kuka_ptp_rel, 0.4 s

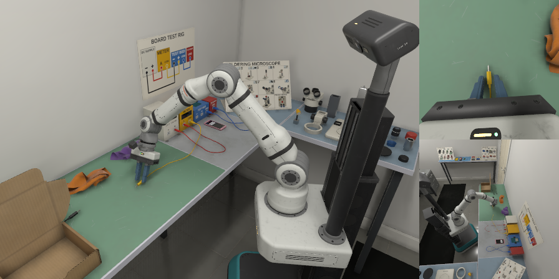R joints 14 37 96 36 49 -108, 643 -48 23, 16 41 -90, 93 -36 0, 22. Torso joints 385. Base. Camera 299 905 800, 6 -86 -51, -100 -8 2

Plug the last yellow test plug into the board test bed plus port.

PTP_REL {A1 0.02, A2 0.64, A3 0.25, A4 0.46, A5 -0.70, A6 -0.72}
